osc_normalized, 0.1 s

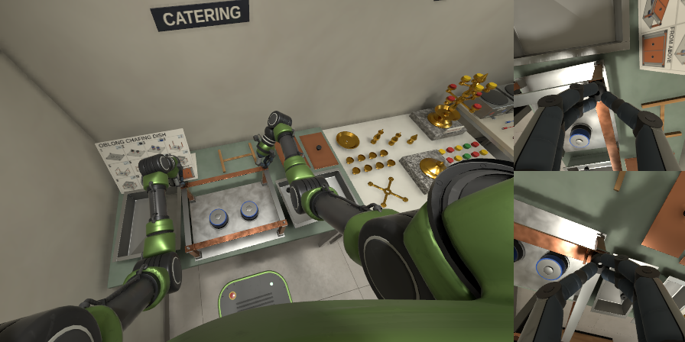R 625 -194 219, 0 0 -100, 44 -90 1, 4, tips 0 -11 145, 12 10 147, -12 9 147. L 624 205 222, -1 0 -100, 96 -29 -1, 4, tips 0 11 145, 12 -10 147, -12 -10 147. Base. Camera 103 -18 1026, 51 -13 -85, -25 -97 0

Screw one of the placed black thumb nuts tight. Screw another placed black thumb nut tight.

[0.006, 0.001, -0.008, -0.009, -0.006, -0.272, 0.94, 0.000, 0.000, 0.000, 0.000, 0.000, 0.000, 0.000, 0.000, 0.000, -0.007, -0.005, -0.007, 0.000, -0.002, -0.277, 0.93, 0.000, 0.000, 0.000, 0.000, 0.000, 0.000, 0.000, 0.000, 0.000, 0.000, 0.000, 0.000]
